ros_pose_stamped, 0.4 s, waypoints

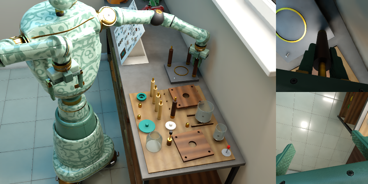R 431 -181 489, 0 0 -100, 0 100 0, 110. L 334 721 132, 0 0 -100, 95 31 0, 25. Base. Camera 1249 -488 1314, -55 45 -70, 61 79 3
right_pose: {position: {x: 0.4305, y: -0.1807, z: 0.4889}, orientation: {x: 0.000, y: 1.000, z: -0.002, w: 0.002}}
right_gripper: {position: 0.1100}
left_pose: {position: {x: 0.3345, y: 0.7213, z: 0.1318}, orientation: {x: 0.587, y: 0.810, z: -0.001, w: 0.002}}
left_gripper: {position: 0.0254}
base: {forward: 0.0000, left: 0.0000, turn_left: 0.000}

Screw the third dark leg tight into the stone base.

right_pose: {position: {x: 0.4301, y: -0.1804, z: 0.4891}, orientation: {x: 0.000, y: 1.000, z: -0.002, w: 0.002}}
left_pose: {position: {x: 0.3335, y: 0.7228, z: 0.1313}, orientation: {x: 0.593, y: 0.805, z: -0.001, w: -0.002}}
left_gripper: {position: 0.0404}
base: {forward: 0.0000, left: 0.0001, turn_left: 0.000}
